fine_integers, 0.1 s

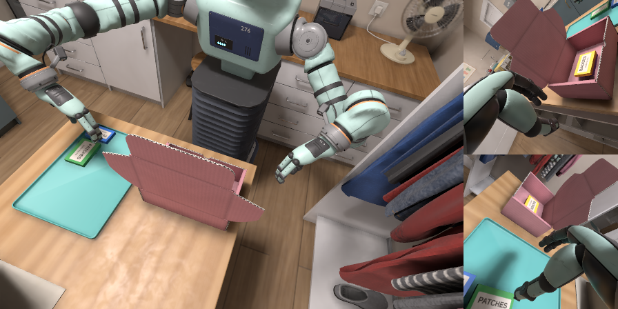R 628 -185 972, 0 1 -100, 21 98 1, 72, tips 13 -3 105, 18 82 105, 4 82 105. L 542 298 993, 17 -12 -98, -79 58 -21, 34, tips 13 -16 104, 18 -62 106, 3 -62 105. Base. Camera 876 224 1439, -59 -11 -80, -36 92 14
62775,-18519,97221,3305,31239,146,7224,1295,-325,10468,1772,8164,10536,352,8153,10543,54198,29816,99290,-13747,27063,-2831,3366,1275,-1590,10404,1788,-6228,10568,348,-6204,10499,0,0,0

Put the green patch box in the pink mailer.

62957,-21144,95762,843,31424,4,7231,1308,-268,10468,1768,8075,10536,356,8090,10543,54202,29805,99288,-13748,27066,-2833,3371,1289,-1570,10405,1789,-6223,10570,352,-6149,10455,1,1,0
